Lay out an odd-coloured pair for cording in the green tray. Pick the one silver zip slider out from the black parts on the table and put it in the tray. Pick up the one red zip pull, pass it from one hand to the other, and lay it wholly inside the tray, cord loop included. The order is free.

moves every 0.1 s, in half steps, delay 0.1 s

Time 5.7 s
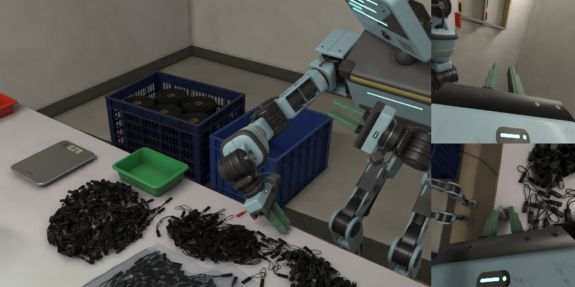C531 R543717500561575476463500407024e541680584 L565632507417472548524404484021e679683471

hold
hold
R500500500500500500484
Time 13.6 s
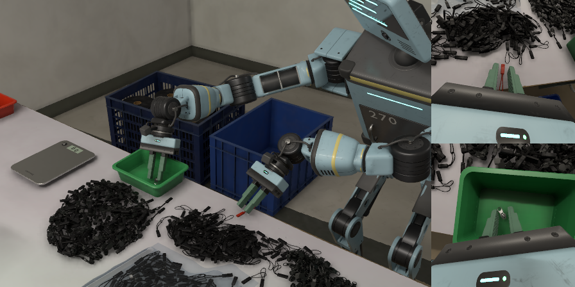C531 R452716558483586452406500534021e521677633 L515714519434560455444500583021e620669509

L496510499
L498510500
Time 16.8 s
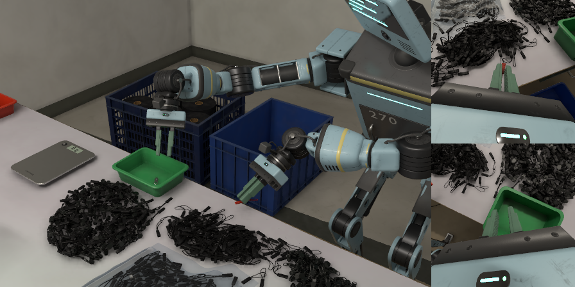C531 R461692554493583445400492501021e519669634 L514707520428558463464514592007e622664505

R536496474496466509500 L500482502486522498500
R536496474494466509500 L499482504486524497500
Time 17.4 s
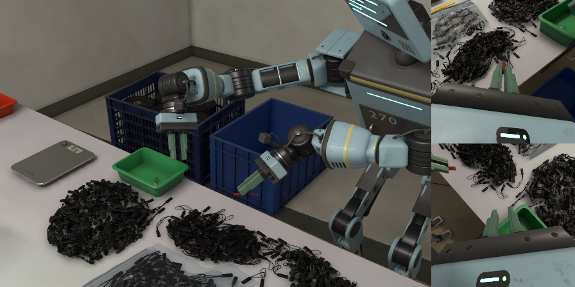C531 R473691545507579439409480464021e520671632 L513701521421555474489530595007e625658500

R535496476492466506500 L497482503486522498500
R535496476492466506500 L497482503486522498500
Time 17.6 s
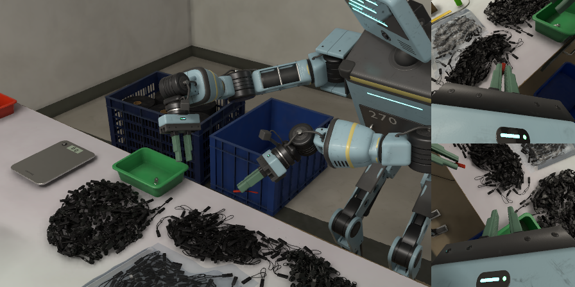C531 R477690543513578439415476453021e520672630 L513699521419555477497535594007e625656499

R535496476492466508500 L499482504486522498500
R535496476492466508500 L499484504487520501500
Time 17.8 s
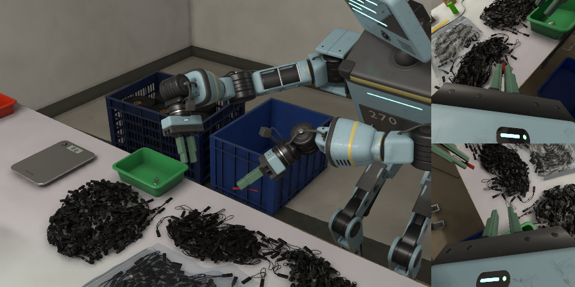C531 R480690540519576438423473443021e520672628 L513697522418554481505540592007e626654498

R535496476492466506500 L497486503489518501500
R535496476490466506500 L497488503490516499500
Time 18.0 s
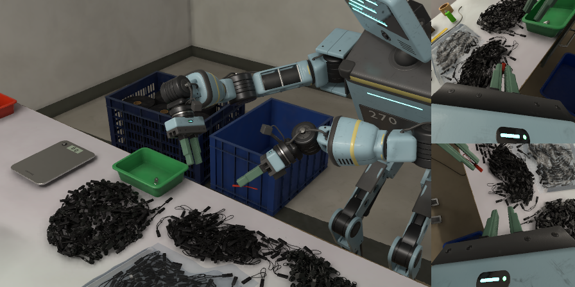C531 R484689538524575439431468434021e520672626 L513695522416553485512544589007e627653497

R535496476490466508500 L498490501492512500500
R535496478490466508500 L500490502494510500500
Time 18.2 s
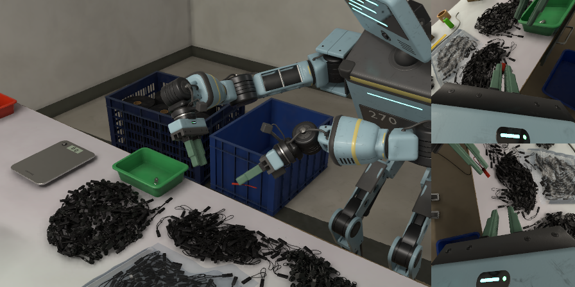C531 R488689535530573439441464427021e521672623 L512694522416552487517548586007e627651496

R535498478490466506500 L499492504496508501500
R535500478490466506500
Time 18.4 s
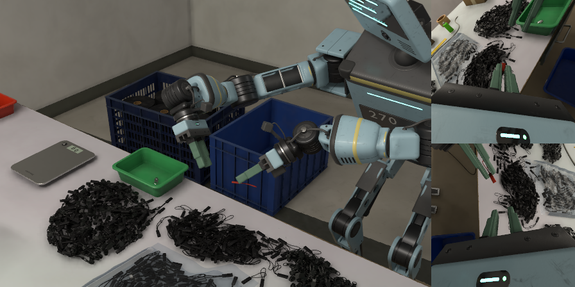C531 R492688532536572441452460422021e521672620 L512693523415552489520549585007e628650496

R534502480491468504500
R534504482491472504500 L500500500
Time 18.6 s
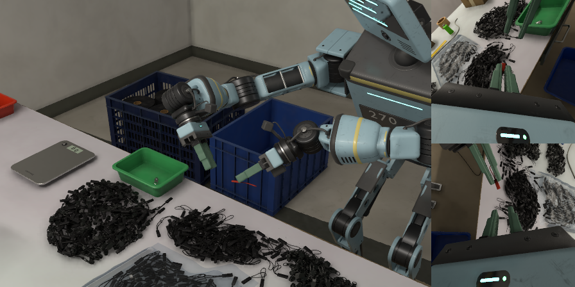C531 R496688530542571443463456418021e522672617 L512693523415552490520550584007e628650496

R533506484491476504500
R531506485493482502500
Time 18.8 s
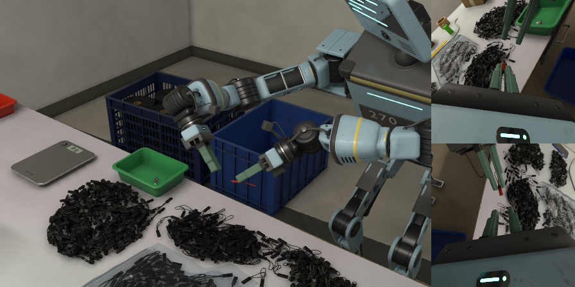C531 R499689528547569445472452416021e523672614 L512693523415552490520550584007e628650496

R526506488496488501500
R516506494
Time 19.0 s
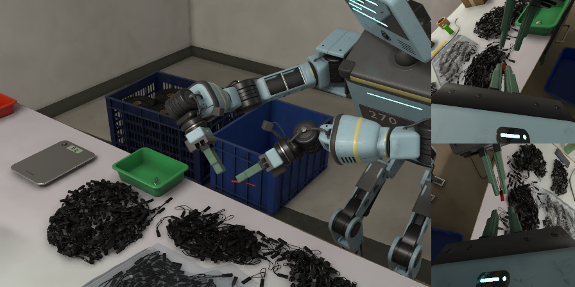C531 R503690527549568446478450416021e523673613 L512693523415552490520550584007e628650496

R507502498500498500500
R500500500
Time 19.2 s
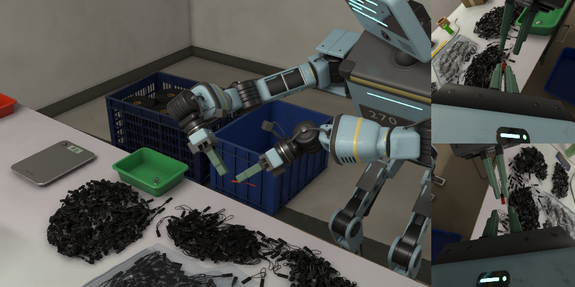C531 R504690526550568447479450416021e524674613 L512693523415552490520550584007e628650496

hold
R500502500
R508506494
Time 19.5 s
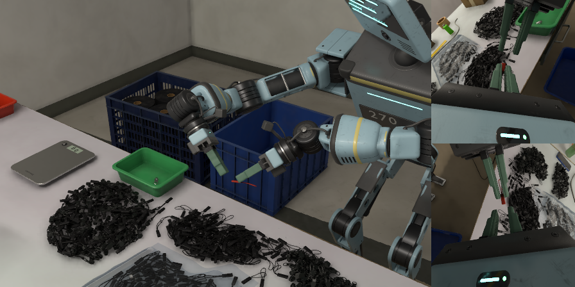C531 R504690526550568447479450416021e524674612 L512693523415552490520550584007e628650496

R516510488
R521512483
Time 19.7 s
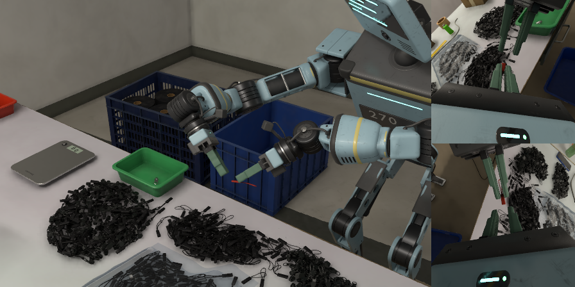C531 R505691526550568447479450416021e524674612 L512693523415552490520550584007e628650496

R521512483
R516510488
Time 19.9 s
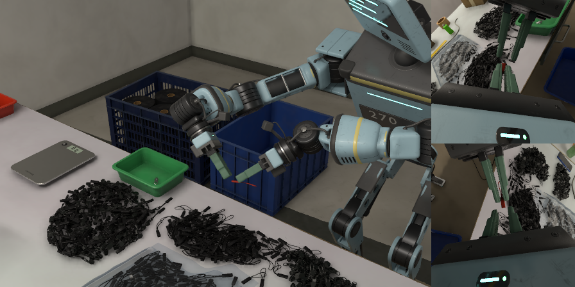C531 R507692524550568447479450416021e524675612 L512693523415552490520550584007e628650496

R510508492
R505504495
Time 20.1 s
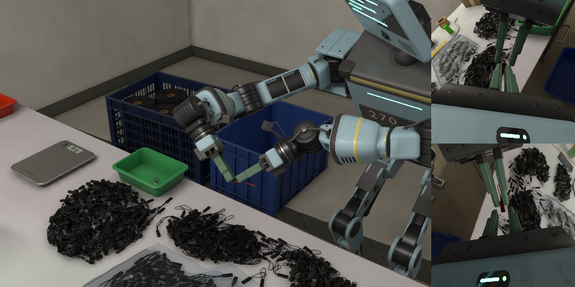C531 R509693522550568447479450416021e525676612 L512693523415552490520550584007e628650496

hold
hold
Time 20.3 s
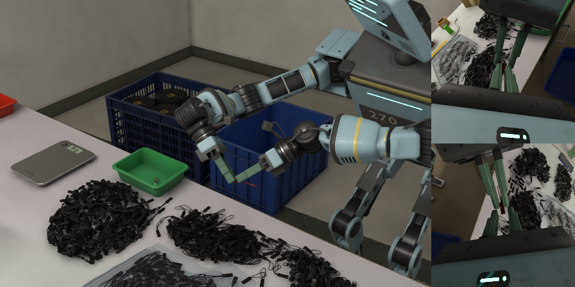C531 R509694522550568447479450416021e525677611 L512693523415552490520550584007e628650496

R500500500500500500485
hold
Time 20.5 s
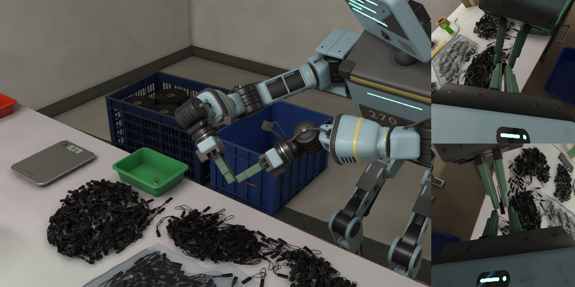C531 R509694522550568447479450416021e525677611 L512693523415552490520550584007e628650496

hold
hold
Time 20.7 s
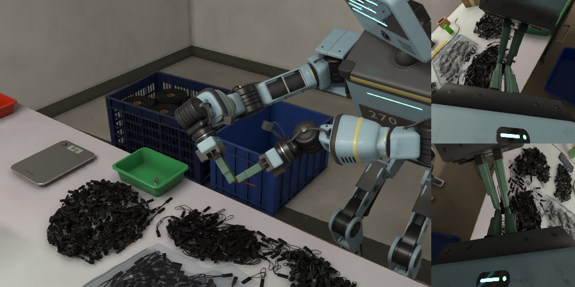C531 R509694522550568447479450416008e525677611 L512693523415552490520550584007e628650496

hold
R500500500500500500497
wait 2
L500500500500500500514
hold
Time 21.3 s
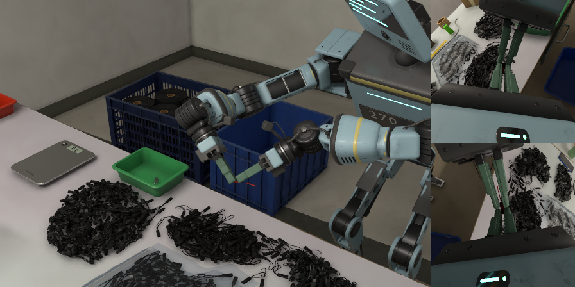C531 R509694522550568447479450416008e525677611 L512693523415552490520550584012e628650496

hold
hold
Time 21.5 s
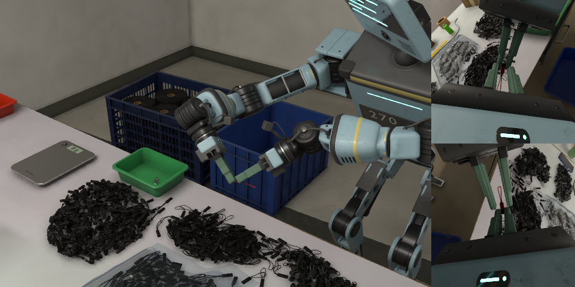C531 R509694522550568447479450416008e525677611 L512693523415552490520550584021e628650496

hold
hold
R489500510502508499500 L516490502
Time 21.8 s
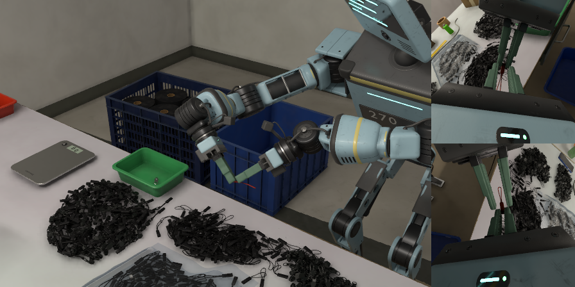C531 R509694522550568447479450416008e525677611 L512693523415552490520550584021e628650496

R479500519504514499500 L532480504
R473500524504518499500 L542472505
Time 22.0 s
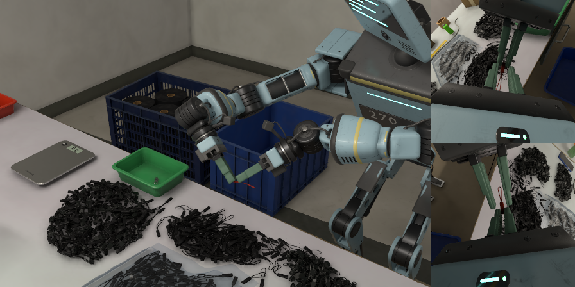C531 R508694523549569446476451416008e524677614 L514691523415552490520550584021e630648493

R471500524507524498500 L548470506
R466502526509530496500 L550470505e531464475
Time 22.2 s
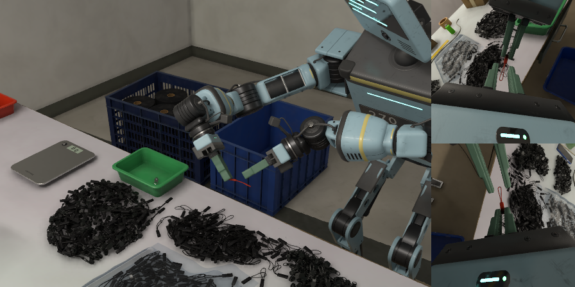C531 R506694525546569445472452417008e524677615 L518689523415552490520550584021e632647492

R464502528510532494500 L548470506e531468477
R464500528508532494500 L540476506
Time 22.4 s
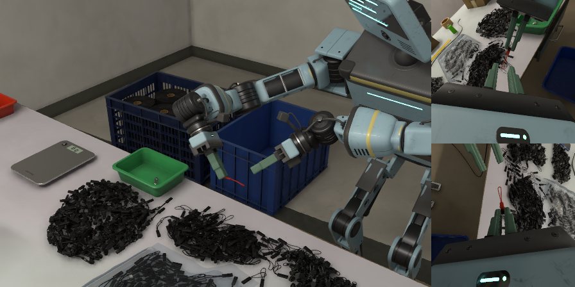C531 R502694528541571442462456419008e523677619 L524686524415552490520550584021e635643489

R461502529510534494500 L530484504
R461502531510536494500 L516492500
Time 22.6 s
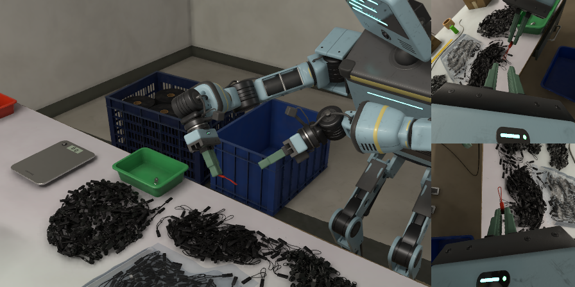C531 R498694531535572440451459423008e522677623 L528683525415551490520550584021e638641487

R461502531508536494500
R461502529508534494500
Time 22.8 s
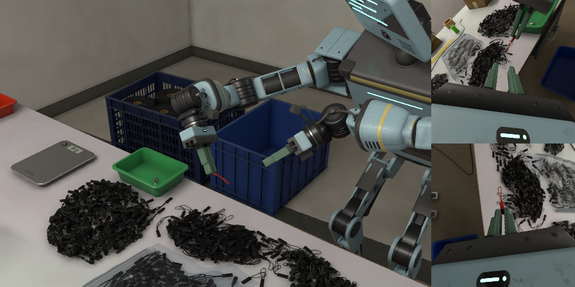C531 R494694534528573438440463429008e522677627 L530682525415552490520550584021e639640486

R461500529508534494500
R461502529508534494500
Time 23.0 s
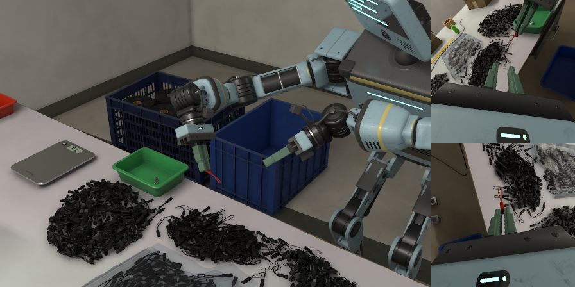C531 R490694537522575437430467436008e521677631 L530682525415552490520550584021e639640486

R461502531508536494500
R461502531506536491500
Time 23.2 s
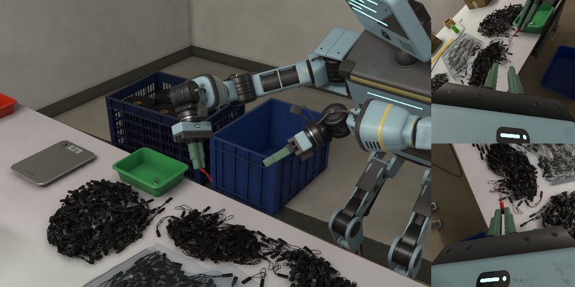C531 R485694541516576437422470445008e521677634 L530682525415552490520550584021e639640486

R461502531506534491500
R459502531506534493500
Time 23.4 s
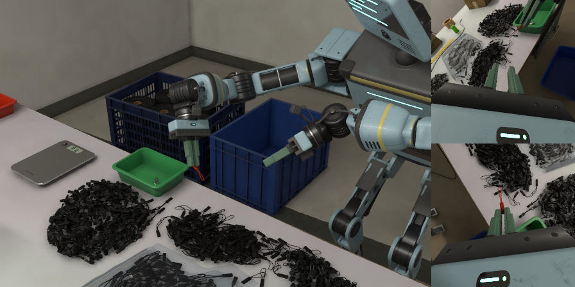C531 R481695544509577437414474456008e521676637 L530682525415552490520550584021e639640486

R459500531506536493500 L500498500
R461500531506536491500
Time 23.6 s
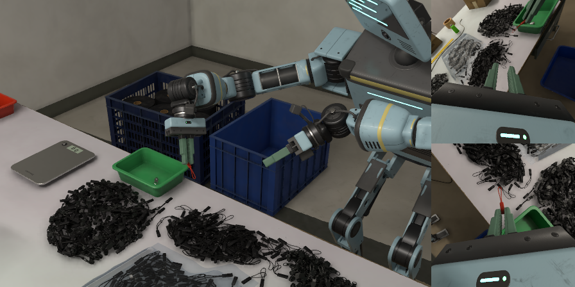C531 R477695547504579438408478467008e521675639 L530682525415552490520550584021e639640486

R461502529504536491500
R461502531504534493500
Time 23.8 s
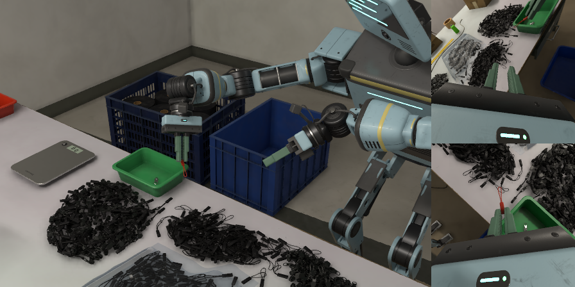C531 R472695551498580440404482479008e521674640 L530681525415552490520550584021e639640486

R460502533504534493500
R461502531504536491500
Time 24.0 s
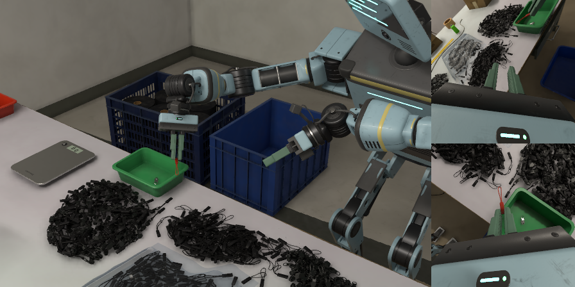C531 R468695554493581442402485492008e521674642 L530681525415552490520550584021e639640486

R461502531504536491500
R461502531504536493500
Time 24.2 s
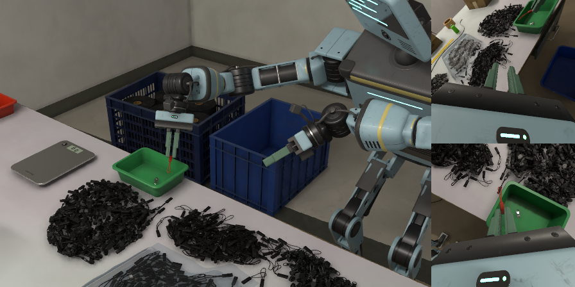C531 R464695558488582444401488505008e520673643 L530681525415552490520550584021e639640486

R459502533502536492500
R461506531502534492500
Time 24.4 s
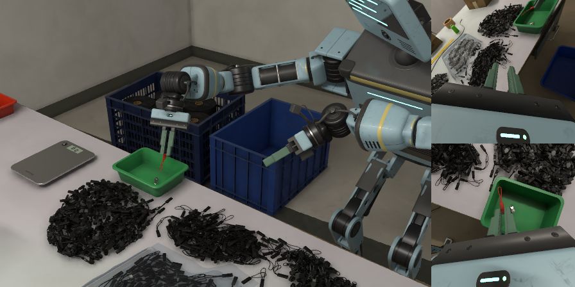C531 R458696562482584448403492521008e520672643 L530681525415552490520550584021e639640486

R463512532502534492500
R463520530502536492500
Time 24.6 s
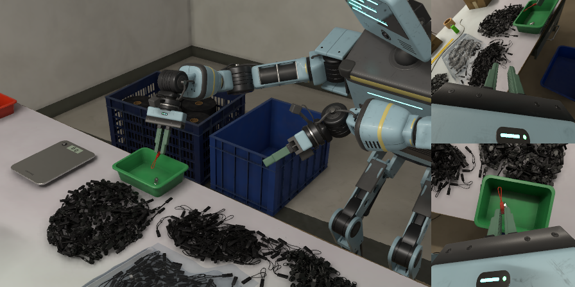C531 R454697566478585451406495534008e520671643 L530681525415552490520550584021e639640486

R463530530502534492500
R471548524502528492500
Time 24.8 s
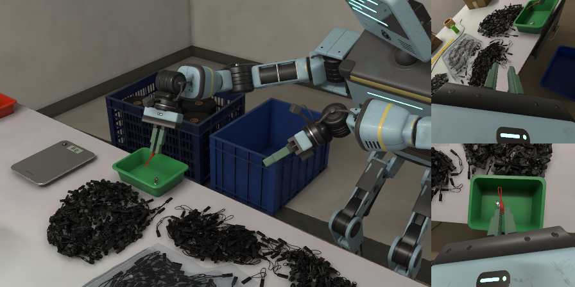C531 R451698568475585454410497543008e520671643 L530681525415552490520550584021e639640486

R479562519501520494500
R487562511500512498500
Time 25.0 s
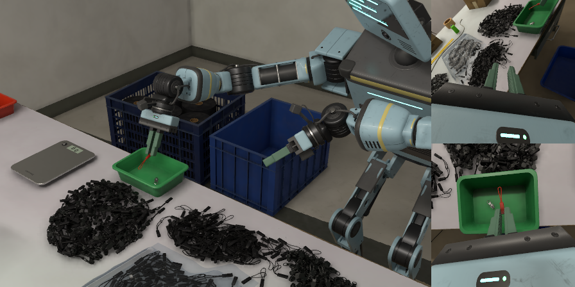C531 R448703571473586458415499553008e520672643 L530681525415552490520550584021e639640486

R495552505
R500540502
